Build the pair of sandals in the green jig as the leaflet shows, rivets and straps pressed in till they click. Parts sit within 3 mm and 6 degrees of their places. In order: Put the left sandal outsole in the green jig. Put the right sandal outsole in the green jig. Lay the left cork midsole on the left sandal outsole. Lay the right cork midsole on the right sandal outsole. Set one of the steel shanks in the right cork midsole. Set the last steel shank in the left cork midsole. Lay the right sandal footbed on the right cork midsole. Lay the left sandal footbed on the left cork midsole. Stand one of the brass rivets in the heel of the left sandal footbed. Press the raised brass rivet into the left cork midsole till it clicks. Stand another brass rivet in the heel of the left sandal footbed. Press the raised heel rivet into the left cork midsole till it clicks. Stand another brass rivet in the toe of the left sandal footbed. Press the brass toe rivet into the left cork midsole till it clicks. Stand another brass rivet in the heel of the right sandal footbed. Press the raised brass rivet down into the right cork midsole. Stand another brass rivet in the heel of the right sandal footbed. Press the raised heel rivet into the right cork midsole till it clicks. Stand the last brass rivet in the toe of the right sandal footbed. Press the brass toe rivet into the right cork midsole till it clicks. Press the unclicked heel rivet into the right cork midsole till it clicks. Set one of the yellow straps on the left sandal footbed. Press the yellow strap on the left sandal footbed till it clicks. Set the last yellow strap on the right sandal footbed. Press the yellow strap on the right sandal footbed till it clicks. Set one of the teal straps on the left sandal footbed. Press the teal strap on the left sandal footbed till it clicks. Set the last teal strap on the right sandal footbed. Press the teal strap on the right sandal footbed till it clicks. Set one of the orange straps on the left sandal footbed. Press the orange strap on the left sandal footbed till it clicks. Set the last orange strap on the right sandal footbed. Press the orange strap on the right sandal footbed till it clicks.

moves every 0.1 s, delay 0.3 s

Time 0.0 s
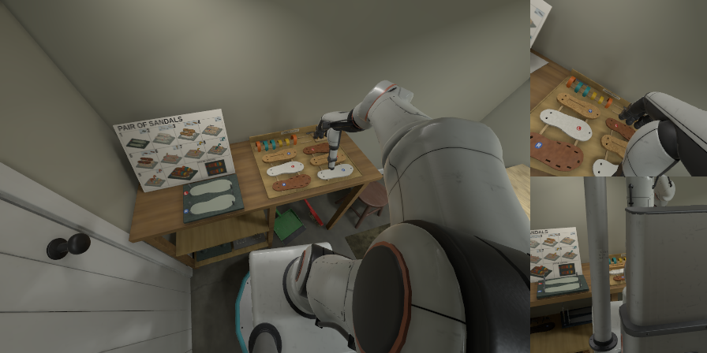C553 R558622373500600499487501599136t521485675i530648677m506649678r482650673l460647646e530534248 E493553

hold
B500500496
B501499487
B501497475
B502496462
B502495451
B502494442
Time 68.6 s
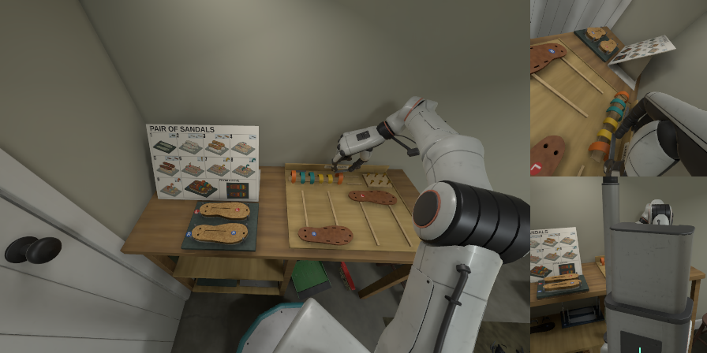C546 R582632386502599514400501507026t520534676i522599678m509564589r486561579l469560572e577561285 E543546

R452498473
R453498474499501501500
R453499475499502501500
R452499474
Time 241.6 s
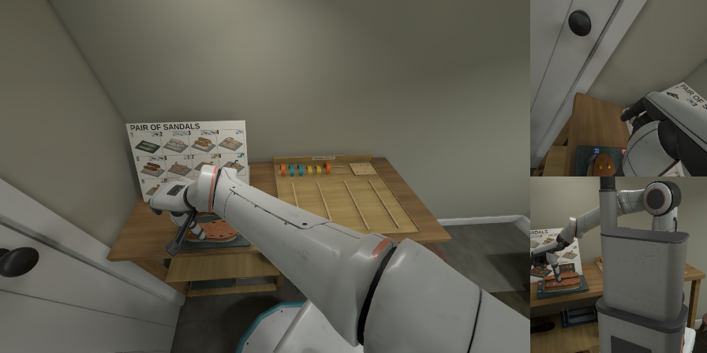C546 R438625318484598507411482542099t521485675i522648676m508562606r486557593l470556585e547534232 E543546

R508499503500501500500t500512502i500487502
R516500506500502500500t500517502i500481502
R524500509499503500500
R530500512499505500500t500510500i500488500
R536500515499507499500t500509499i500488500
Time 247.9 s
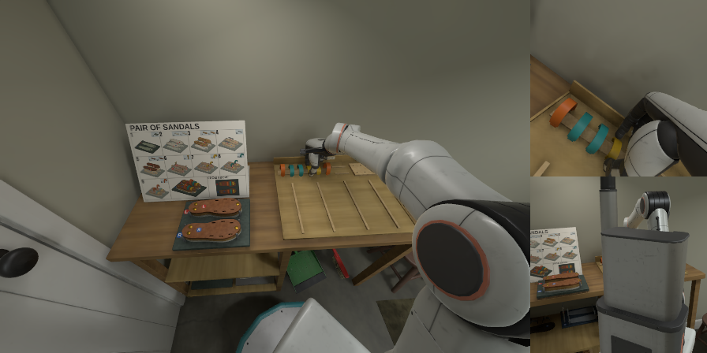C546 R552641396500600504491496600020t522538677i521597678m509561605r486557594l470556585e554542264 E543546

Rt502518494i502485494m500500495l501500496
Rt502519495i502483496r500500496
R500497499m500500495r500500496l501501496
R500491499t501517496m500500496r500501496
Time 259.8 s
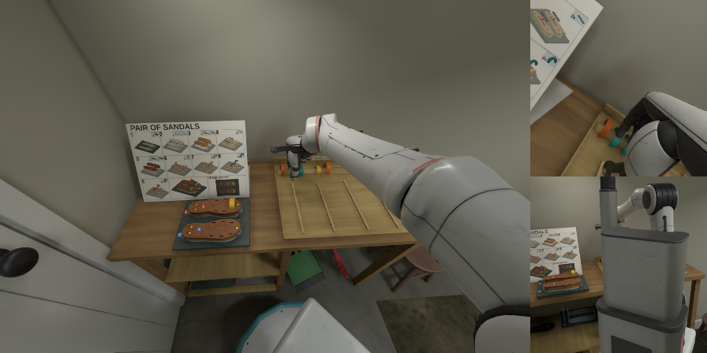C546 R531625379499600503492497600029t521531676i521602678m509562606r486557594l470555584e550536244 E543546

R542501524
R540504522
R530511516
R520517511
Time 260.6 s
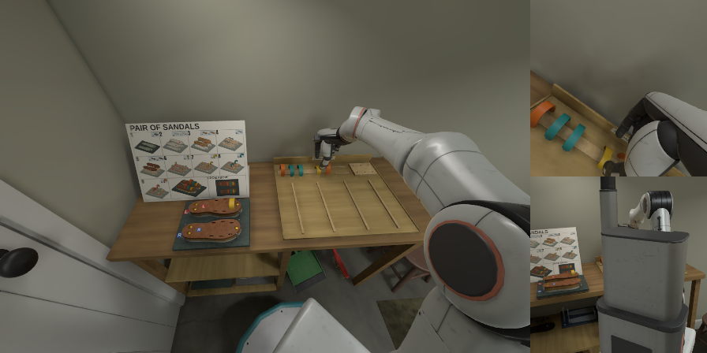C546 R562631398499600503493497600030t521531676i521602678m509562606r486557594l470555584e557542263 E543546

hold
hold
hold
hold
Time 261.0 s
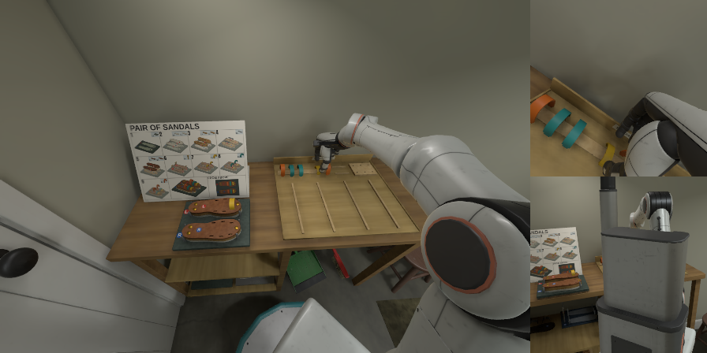C546 R562635398500600503493497600030t521531676i521602678m509562606r486557594l470555584e557543264 E543546

hold
R499499498
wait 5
R501503498
R502507498
R501510498
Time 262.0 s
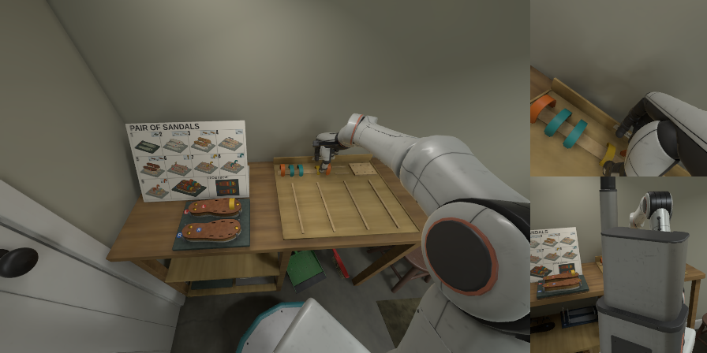C546 R562635397500600503493497600030t521531676i521602678m509562606r486557594l470555584e557542264 E543546

R501509498
R500508498
R500506499
hold
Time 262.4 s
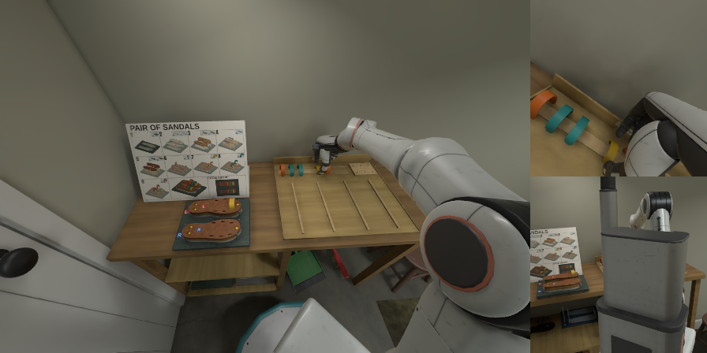C546 R562639397500600503493497600030t521531676i521602678m509562606r486557594l470555584e557543265 E543546

hold
hold
Rt500505500i500495500
Rt500511500i500490500
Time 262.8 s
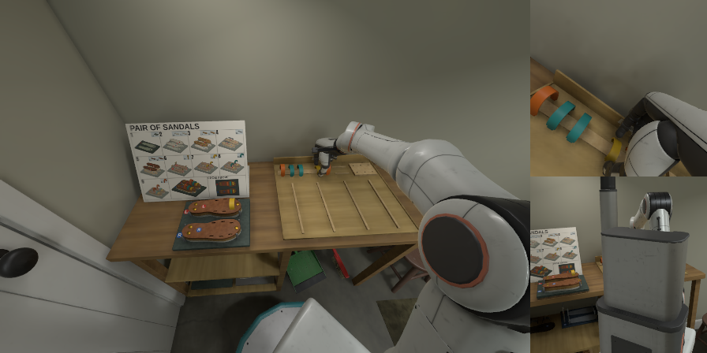C546 R562641397500600503493497600030t521531676i521602678m509562606r486557594l470555584e557543265 E543546

Rt500511500i500489500
Rt500510500i500489500
Rt501501499i501497499m500500499r499500499
Rt501508497i501491497m500500496r499501497l500501497
Rt502515496i503485495m500499495r500500496l501500496
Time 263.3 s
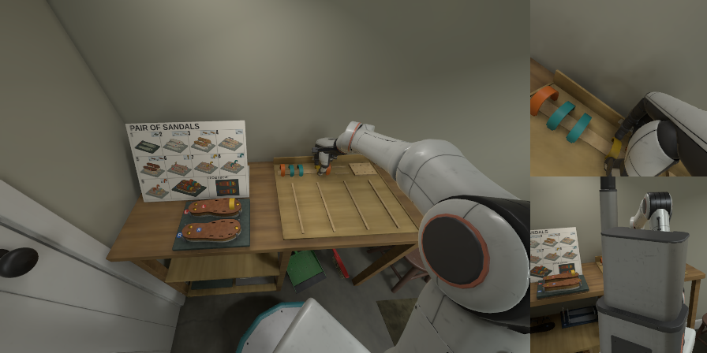C546 R562641397500600503493497600020t521538677i521596679m509562605r486557594l470555584e557543265 E543546

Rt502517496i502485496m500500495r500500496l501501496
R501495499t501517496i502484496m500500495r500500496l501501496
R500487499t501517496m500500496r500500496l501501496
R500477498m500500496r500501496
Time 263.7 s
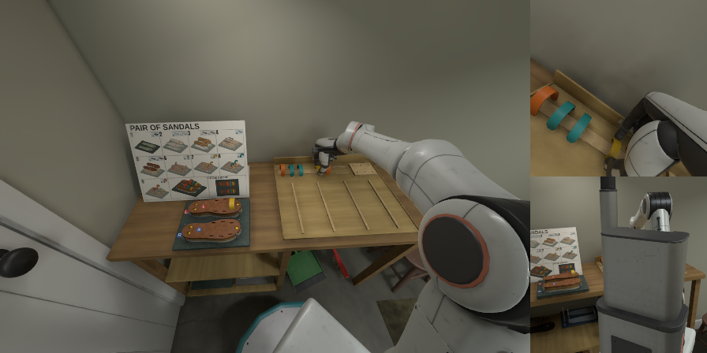C546 R562641397500600503493497600019t521538676i522594678m509562601r486557591l470556581e557543265 E543546

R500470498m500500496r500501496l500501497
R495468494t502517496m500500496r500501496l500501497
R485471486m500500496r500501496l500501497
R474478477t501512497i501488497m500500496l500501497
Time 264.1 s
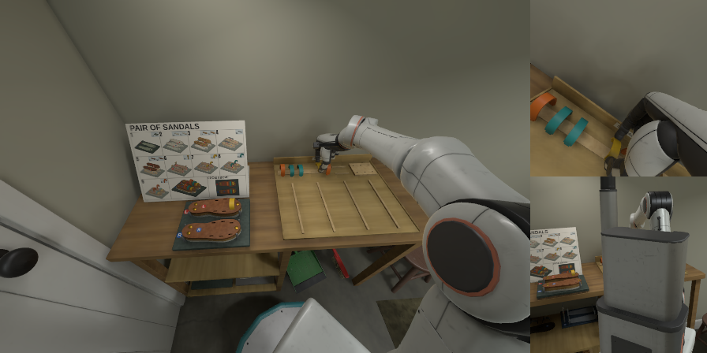C546 R562634397500600503493497600018t521538676i522594678m509562596r486557586l470557577e557542264 E543546

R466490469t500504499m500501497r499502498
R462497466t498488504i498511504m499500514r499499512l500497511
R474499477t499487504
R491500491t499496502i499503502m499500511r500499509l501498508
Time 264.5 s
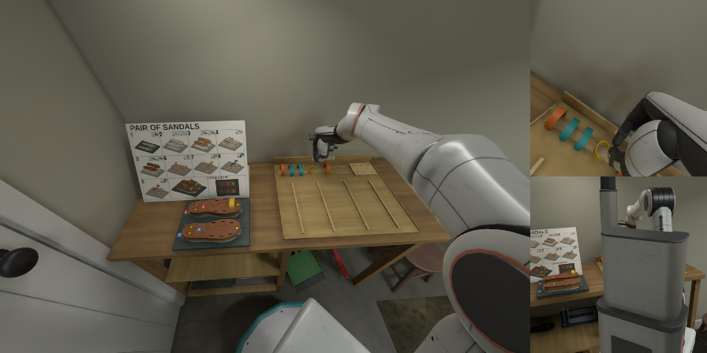C546 R554624390500600504493496600000t523555672i524578674m510562591r486558581l469558573e555539256 E543546

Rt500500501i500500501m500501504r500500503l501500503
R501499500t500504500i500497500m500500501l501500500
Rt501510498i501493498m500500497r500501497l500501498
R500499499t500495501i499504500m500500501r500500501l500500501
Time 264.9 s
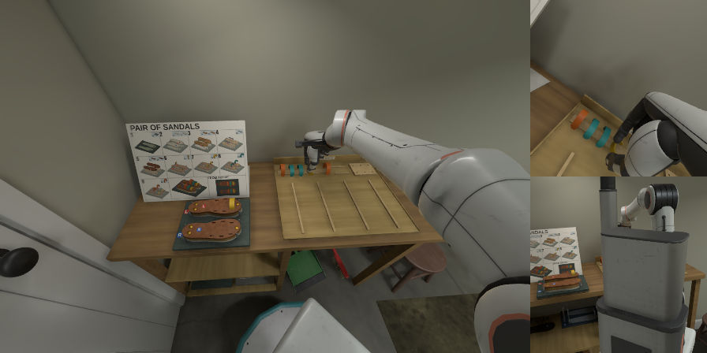C546 R545624382500600504493496600006t521547676i522586677m509562604r486557593l470555584e552536246 E543546

R500500498t500487501i499512501r500500501l500500501
Rt499479502i498520502
Rt499485500
Rt500492500
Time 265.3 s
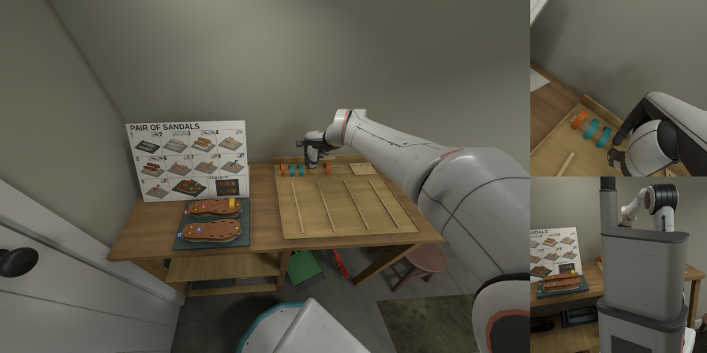C546 R545623382500600503493497600002t522549676i522584677m509562604r486557593l470555584e552536247 E543546

hold
hold
hold
hold
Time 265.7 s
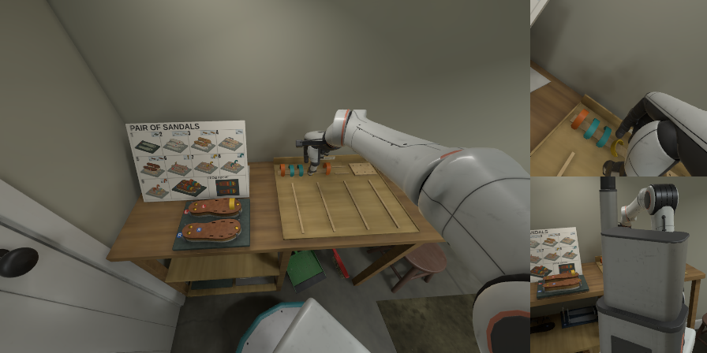C546 R545624382500600503493497600029t521531677i521601679m509562606r486557594l470555585e552536247 E543546

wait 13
R502492501
R503486503501500499500
R503488506501502494500
R502493508501505490500
R501496508502506487500
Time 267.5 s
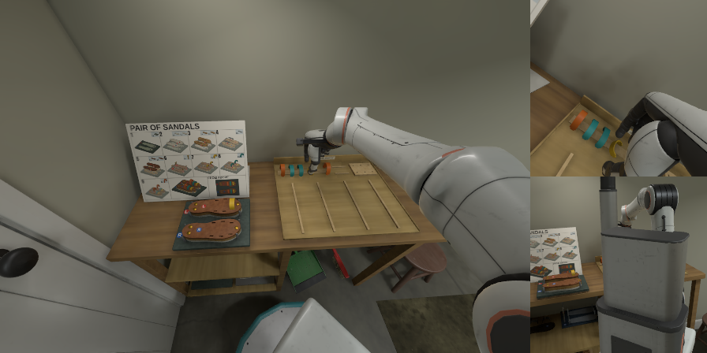C546 R546621383500600504493496600030t521531677i521602679m509562606r486557594l470555585e552536247 E543546

R501497507503506485500
R500499506503506484500
R499501505502507484500
R499501505502507484500
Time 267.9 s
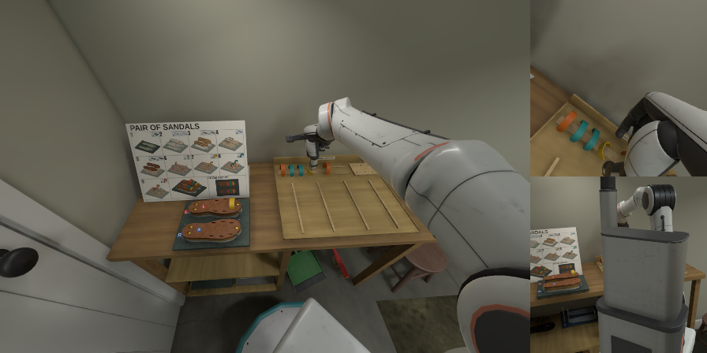C546 R548619386516599505499495600030t521531677i521602679m509562606r486557594l470555585e551537248 E543546

R499501505503506484500
R500501505503506484500
R500502506503506484500
R500503506502506484500
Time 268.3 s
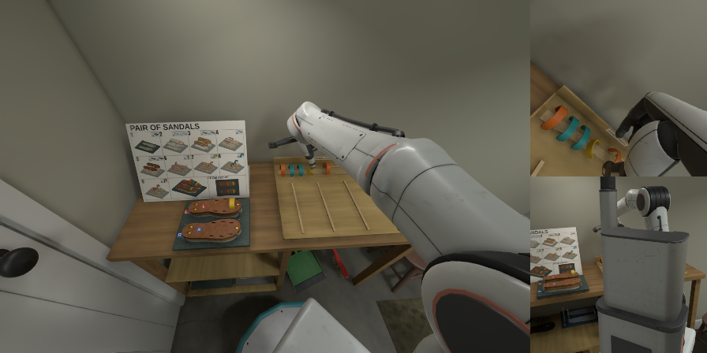C546 R549619389538592506508490599030t521531677i521602679m509562606r486557594l470555585e547538252 E543546

R500504507502507484500
R502507509502506485500
R503512510502505487500
R503519507501503492500
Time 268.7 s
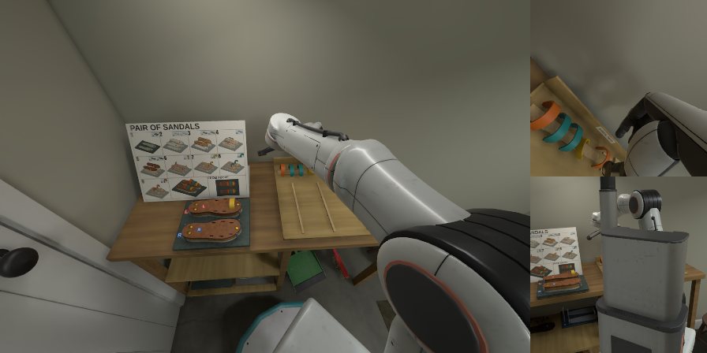C546 R550619392559581505514484598030t521531677i521602679m509562606r486557594l470555585e543541259 E543546

R502524504
R502523501
R501518499
R500509499
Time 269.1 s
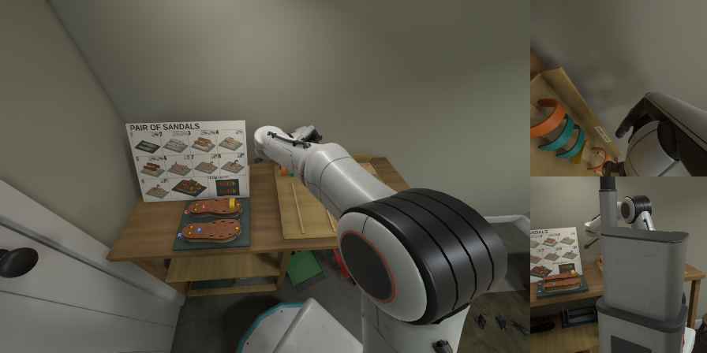C546 R552625396570571502517479596030t521531677i521602679m509562606r486557594l470555585e537546268 E543546

hold
hold
hold
R501504499
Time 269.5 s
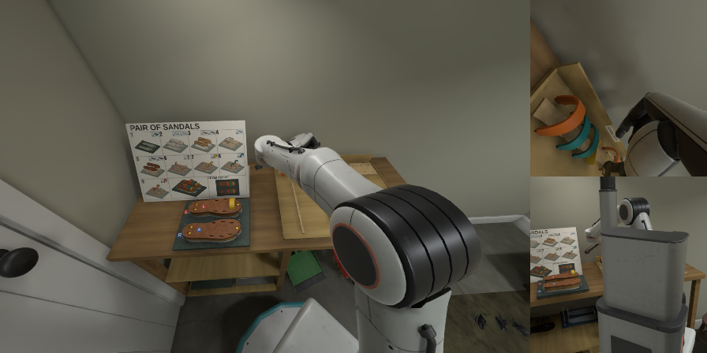C546 R552632396570571503517479596030t521531677i521602679m509562606r486557594l470555585e536548271 E543546

R501511498
R501516498
R500515499501500499500
R500513499
R500510499500500500500
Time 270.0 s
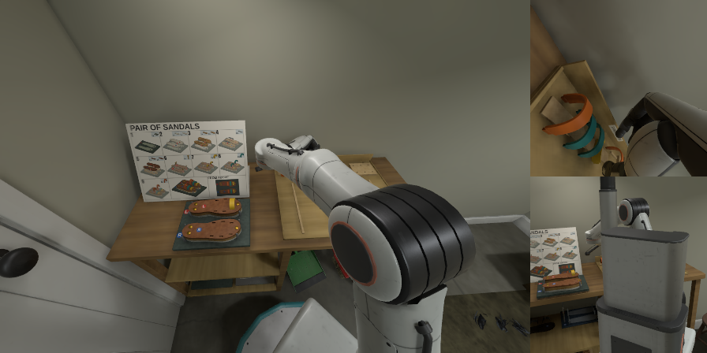C546 R552635396570571503517480596030t521531677i521602679m509562606r486557594l470555585e536548272 E543546

hold
R501500499
hold
hold
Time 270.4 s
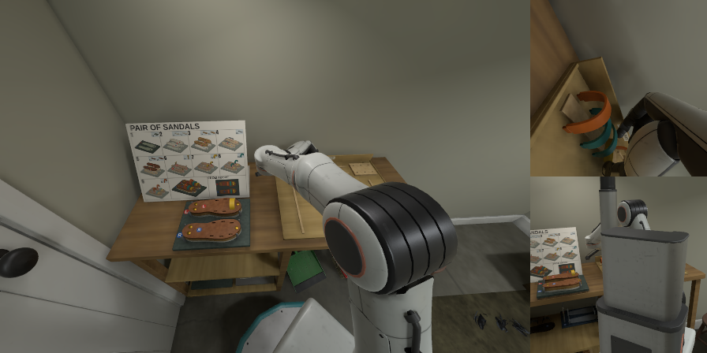C546 R552640396571570503517479596030t521531677i521602679m509562606r486557594l470555585e535550274 E543546

R500499499t500504500i500495500
Rt500509500i500493500
Rt500511500i500493500
Rt500505500i500492499
Rt500501500i500495499
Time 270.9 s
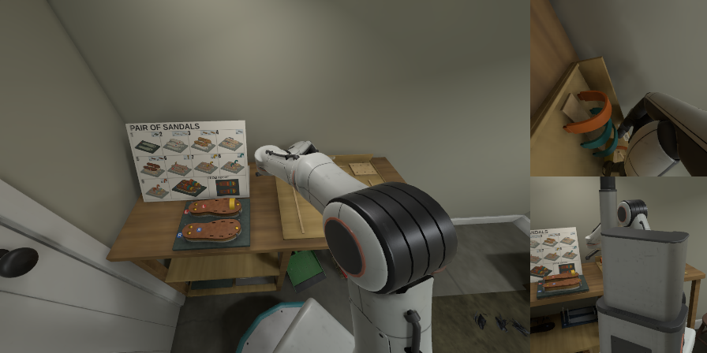C546 R552640396571571503517479596027t521532677i521600679m509562606r486557594l470555585e535550274 E543546

Rt501505498i501489497m500500497r500500498l501501498
Rt501508498m500499495r500500496l501501496
Rt501506498i501494498r500500496
Ri501494499m500500495r500500496l500500496
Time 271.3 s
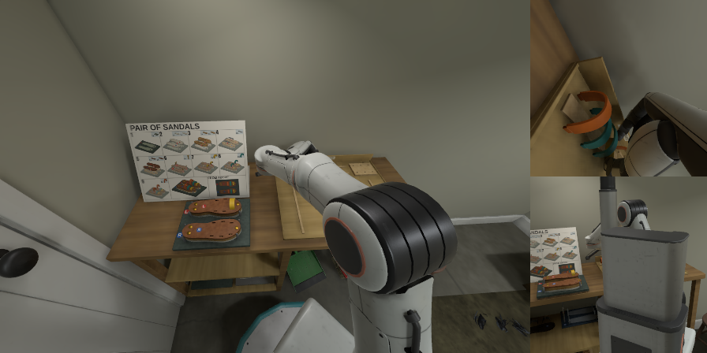C546 R552640396571571503517479596020t521537677i521595678m509562606r486557594l470555585e535550274 E543546

Rt501504499r500501497l500501497
hold
hold
hold
